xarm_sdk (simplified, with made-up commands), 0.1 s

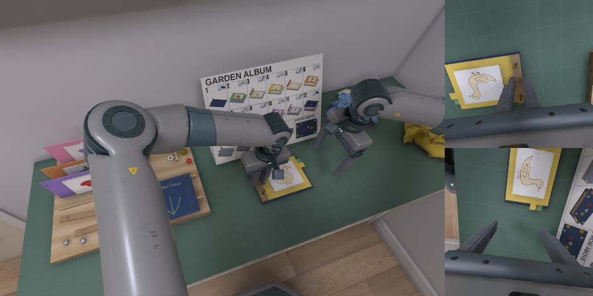R 511 -282 883, 0 0 -100, 100 0 0, 104. L 526 -55 827, -1 0 -100, 0 100 0, 19. Base. Camera 232 176 1522, 54 -19 -82, -32 -95 1
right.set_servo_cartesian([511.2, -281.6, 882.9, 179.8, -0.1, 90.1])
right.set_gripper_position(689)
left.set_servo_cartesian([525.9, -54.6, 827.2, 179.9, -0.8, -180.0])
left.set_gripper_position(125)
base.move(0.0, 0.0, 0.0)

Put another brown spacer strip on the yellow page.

left.set_servo_cartesian([526.2, -54.9, 823.5, 179.9, -0.8, -180.0])
left.set_gripper_position(0)
base.move(0.1, 0.0, 0.0)
